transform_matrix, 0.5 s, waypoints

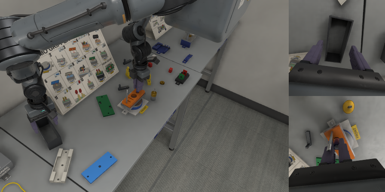R 243 -33 93, 0 0 -100, -96 29 0, 15. L 421 373 76, 1 1 -100, 33 95 1, 70. Base. Camera -190 706 858, 34 -64 -69, -84 -54 8
right matrix: -0.289 -0.957 -0.001 0.243 -0.957 0.289 -0.001 -0.033 0.002 0.001 -1.000 0.093; gripper: 0.015
left matrix: -0.945 0.326 0.006 0.421 0.326 0.945 0.006 0.373 -0.003 0.007 -1.000 0.076; gripper: 0.070
base: 0.000 0.000 0.000

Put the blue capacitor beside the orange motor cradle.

right matrix: -0.288 -0.958 -0.004 0.243 -0.958 0.288 -0.007 -0.033 0.008 0.002 -1.000 0.082; gripper: 0.008
left matrix: -0.945 0.326 0.006 0.421 0.326 0.945 0.006 0.373 -0.003 0.007 -1.000 0.077
